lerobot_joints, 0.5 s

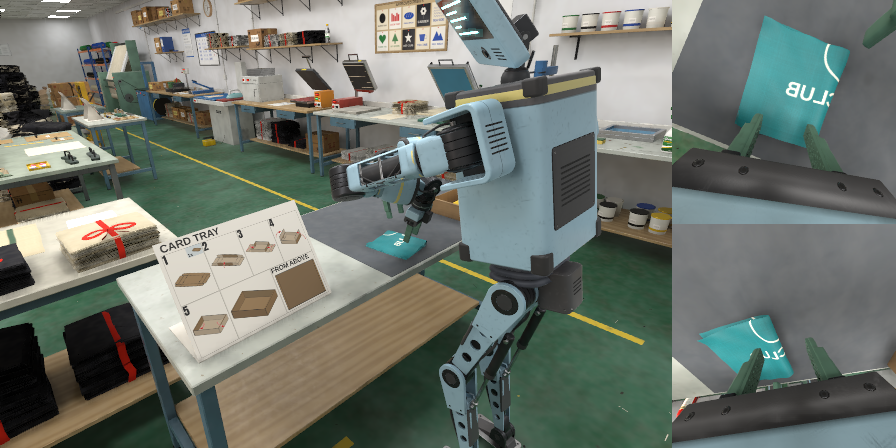R joints 82 6 -89 66 -93 90 57, 451 -11 889, -27 -2 -96, 5 -100 0, 58. L joints 79 22 -106 122 -135 87 -59, 314 57 862, 28 3 -96, 24 -97 4, 58. Torso joints 505. Base. Camera -525 1073 1474, 71 -58 -40, -64 -76 -5
{"right_j1.pos": 82.4, "right_j2.pos": 6.0, "right_j3.pos": -89.3, "right_j4.pos": 65.7, "right_j5.pos": -93.3, "right_j6.pos": 90.1, "right_j7.pos": 56.8, "right_grip.pos": 53, "left_j1.pos": 79.3, "left_j2.pos": 21.8, "left_j3.pos": -106.3, "left_j4.pos": 121.8, "left_j5.pos": -135.1, "left_j6.pos": 87.3, "left_j7.pos": -58.8, "left_grip.pos": 53, "t1.pos": 505.1, "forward.pos": 0.0, "left.pos": 0.0, "turn_left.pos": 0.0}

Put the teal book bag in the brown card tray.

{"right_j1.pos": 80.3, "right_j2.pos": 0.3, "right_j3.pos": -90.7, "right_j4.pos": 59.6, "right_j5.pos": -93.6, "right_j6.pos": 89.7, "right_j7.pos": 52.9, "right_grip.pos": 53, "left_j1.pos": 80.9, "left_j2.pos": 11.9, "left_j3.pos": -104.6, "left_j4.pos": 112.6, "left_j5.pos": -128.7, "left_j6.pos": 87.4, "left_j7.pos": -66.5, "left_grip.pos": 53, "t1.pos": 505.1, "forward.pos": 0.0, "left.pos": 0.0, "turn_left.pos": 0.0}
